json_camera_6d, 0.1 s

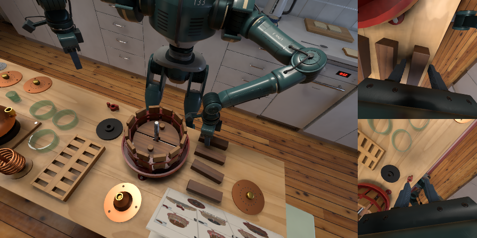R -380 -211 618, -14 59 79, -54 -72 44, 34. L 132 82 734, 9 65 75, 34 -73 59, 54. Base. Camera 653, 11 -59 -80
{"right": {"position": [-0.380, -0.211, 0.618], "rotation": [-0.832, 0.367, -0.416, -0.538, -0.718, 0.443], "gripper": 0.034}, "left": {"position": [0.132, 0.082, 0.734], "rotation": [-0.937, -0.202, 0.284, 0.337, -0.731, 0.593], "gripper": 0.054}, "base": [0.000, 0.000, 0.000]}

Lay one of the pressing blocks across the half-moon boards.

{"right": {"position": [-0.380, -0.211, 0.618], "rotation": [-0.832, 0.367, -0.416, -0.538, -0.717, 0.443], "gripper": 0.034}, "left": {"position": [0.132, 0.085, 0.739], "rotation": [-0.937, -0.203, 0.285, 0.338, -0.730, 0.594], "gripper": 0.014}, "base": [0.000, 0.000, 0.000]}
